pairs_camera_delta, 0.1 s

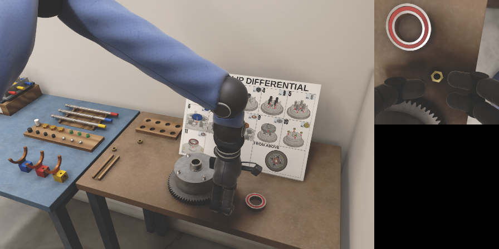R 115 221 893, 6 82 57, -37 55 -75, 26, tips 0 -25 159, 15 23 160, -15 24 160. Base. Camera 1524, -6 -82 -57

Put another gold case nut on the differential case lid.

position x=+0 y=+1 z=+1 rotation rx=+0.0 ry=+0.0 rz=+0.0 grip=+1 thumb thumb_x=+0 thumb_y=+0 thumb_z=+0 index index_x=+0 index_y=+0 index_z=+0 middle middle_x=+0 middle_y=+0 middle_z=+0
